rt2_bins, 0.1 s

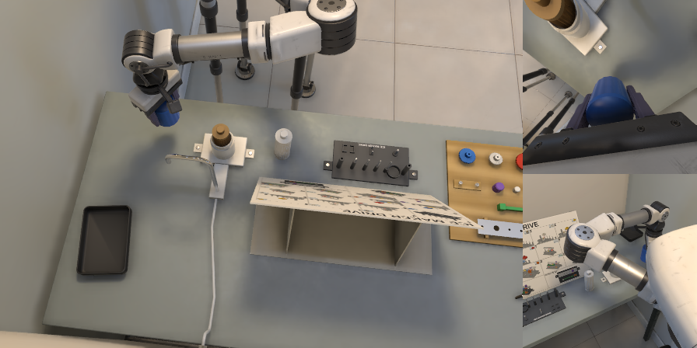R 608 -54 961, 0 2 -100, 94 -34 0, 59. Base. Camera 1035 325 1901, -35 -11 -93, -32 95 0

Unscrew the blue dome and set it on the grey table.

0 128 128 112 128 128 128 142 128 128 128
